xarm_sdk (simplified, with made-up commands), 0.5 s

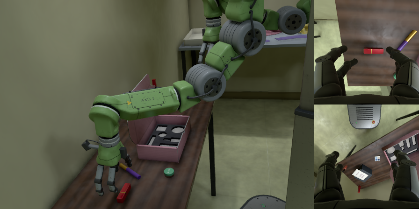R 317 23 288, 0 0 -100, 0 100 0, 126, tips 18 -74 147, 18 74 147, -18 74 147, -18 -74 147. L 277 617 85, 10 5 -99, 49 -87 1, 92, tips 18 54 147, 18 -54 147, -18 -31 146, -18 84 142. Base. Camera -370 949 673, 69 -58 -44, -69 -72 -12
right.set_servo_cartesian([317.4, 23.4, 288.0, -179.9, -0.1, 180.0])
right.set_gripper_position(850)
right.move_thumb(18.4, -73.8, 146.7)
right.move_index(18.4, 73.6, 146.7)
right.move_middle(-18.4, 73.6, 146.7)
right.move_ring(-18.4, -73.6, 146.7)
left.set_servo_cartesian([276.6, 616.7, 84.8, 179.6, -6.1, 29.2])
left.set_gripper_position(621)
left.move_thumb(18.4, 54.1, 146.6)
left.move_index(18.4, -54.1, 146.7)
left.move_middle(-18.4, -31.1, 146.4)
left.move_ring(-18.4, 84.5, 141.7)
base.move(0.0, 0.0, 0.0)

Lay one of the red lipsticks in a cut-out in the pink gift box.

right.set_servo_cartesian([317.5, 23.4, 288.0, -179.9, -0.2, 180.0])
left.set_servo_cartesian([279.6, 619.2, 54.5, 180.0, -6.2, 28.6])
left.set_gripper_position(624)
left.move_thumb(18.4, 53.6, 146.5)
left.move_index(18.4, -54.4, 146.6)
left.move_middle(-18.4, -31.2, 146.3)
left.move_ring(-18.4, 83.9, 142.0)
base.move(-0.1, 0.1, 0.0)
